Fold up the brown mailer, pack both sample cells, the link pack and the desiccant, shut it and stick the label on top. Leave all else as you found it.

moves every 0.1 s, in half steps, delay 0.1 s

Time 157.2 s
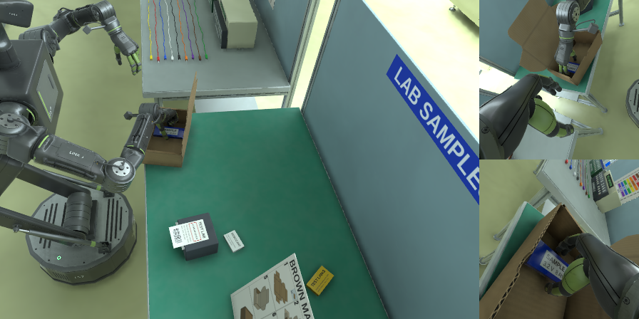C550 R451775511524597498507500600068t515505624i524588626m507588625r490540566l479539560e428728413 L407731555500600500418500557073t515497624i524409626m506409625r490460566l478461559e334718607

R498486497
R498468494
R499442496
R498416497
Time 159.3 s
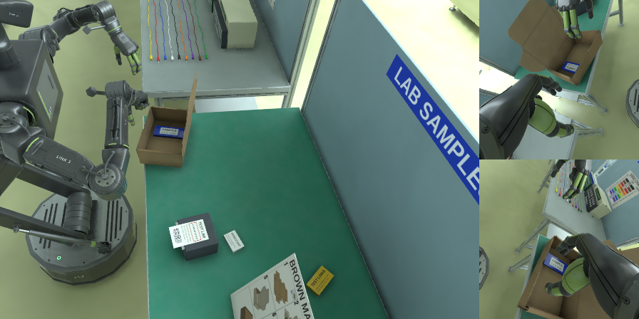C550 R424735489505600500510499600068t515505624i524588626m507588625r490540566l479539560e428710393 L407731555500600500418500557073t515497624i524409626m506409625r490460566l478461559e334718607

R482490484499500506500
hold
hold
hold
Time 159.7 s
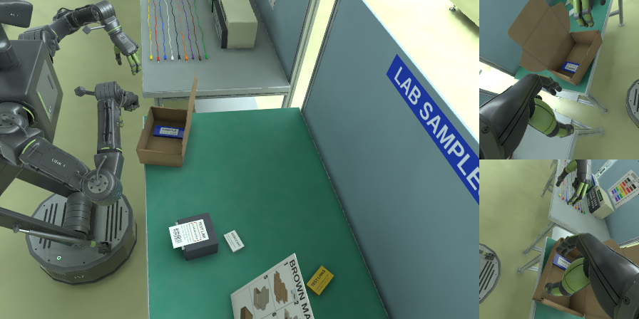C550 R418732484500600500510500600068t515505624i524588626m507588625r490540566l479539560e426709389 L407731555500600500418500557073t515497624i524409626m506409625r490460566l478461559e334718607

hold
B500498500
B500492500
B501483500
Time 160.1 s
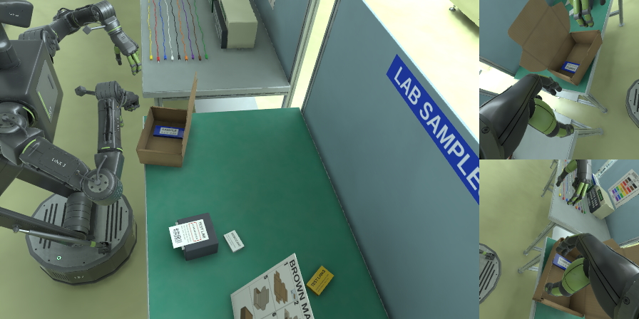C550 R418732484500600500510500600068t515505624i524588626m507588625r490540566l479539560e426709389 L407731555500600500418500557073t515497624i524409626m506409625r490460566l478461559e334718607

B501473500
B501464500
B502457500
R499498496 B502450500
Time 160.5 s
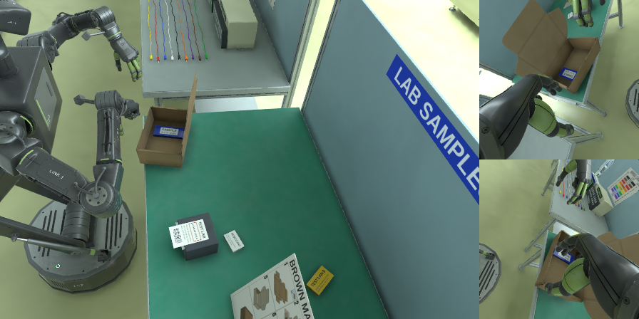C550 R420732471500600500510500600068t515505624i524588626m507588625r490540566l479539560e428709378 L409731542500600500418500557073t515497624i524409626m506409625r490460566l478461559e336718597

B502444500
B502439500
B502435500
B502431500
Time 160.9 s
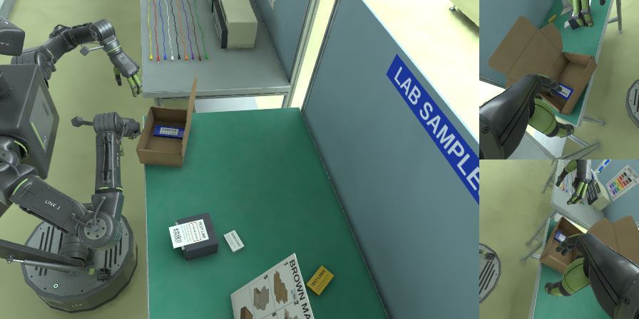C550 R425732447500600500510500600068t515505624i524588626m507588625r490540566l479539560e433709355 L415731518500600500418500557073t515497624i524409626m506409625r490460566l478461559e341718574

B503430499
B503430499
B503431500
B502433500
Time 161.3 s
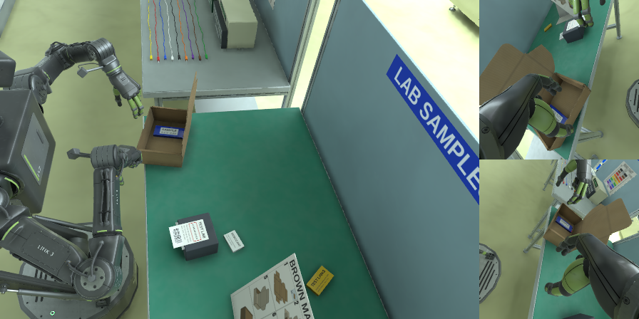C550 R432732417500600500510500600068t515505624i524588626m507588625r490540566l479539560e439709326 L421731488500600500418500557073t515497624i524409626m506409625r490460566l478461559e347718545

B502437500
B502442500
B502447500
B502454500
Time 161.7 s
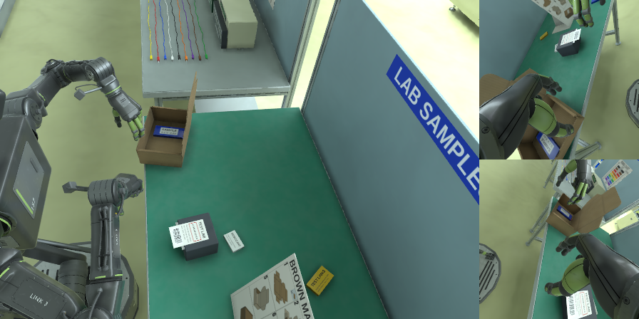C550 R437732391500600500510500600068t515505624i524588626m507588625r490540566l479539560e444709300 L426731462500600500418500557073t515497624i524409626m506409625r490460566l478461559e353718518

B502461500
B501469500
B501478500
B500488500
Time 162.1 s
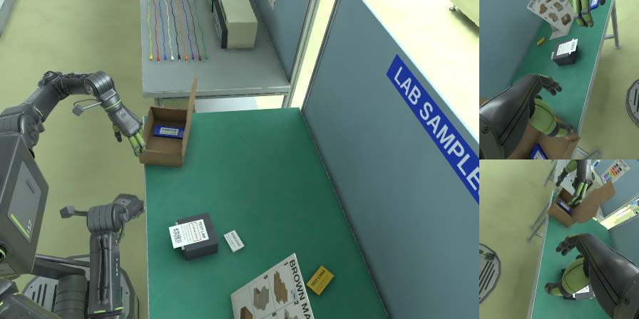C550 R440733376500600500510500600068t515505624i524588626m507588625r490540566l479539560e448709283 L430731446500600500418500557073t515497624i524409626m506409625r490460566l478461559e356718501

hold
hold
hold
hold
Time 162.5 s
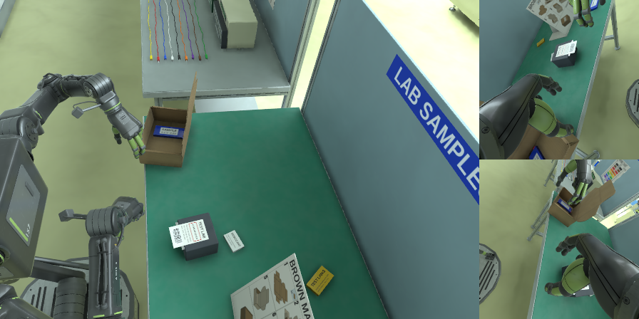C550 R440732375500600500510500600068t515505624i524588626m507588625r490540566l479539560e449709280 L429731445500600500418500557073t515497624i524409626m506409625r490460566l478461559e357718498

hold
R512504470500508500500t500499500i500501500m500501500 L523502481502502499500t500502500i500499500m500498500e534508498
R523508448500516500500 L549508471503506498500e574530490
R531510439500520500500 L559510465503508498500e589544480
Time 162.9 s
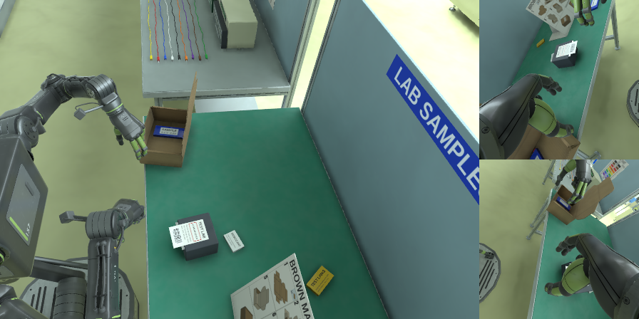C550 R442733371500600500514500599069t515505624i524589626m507589625r490540566l479539560e447709278 L433732444501600501419500559074t515498624i524409626m506408625r490460566l478461559e359719498

R534510434502522499500t500499500i500501500m500501500 L566514460502508496500t500502500i500498500m500498500e592544470
R544516414500528500500 L585518450505510493500
R553520396500534500500t500498500i500502500m500502500 L602520439507514492500t500503500i500497500m500497500
R557520388500536500500 L611520434507516492500
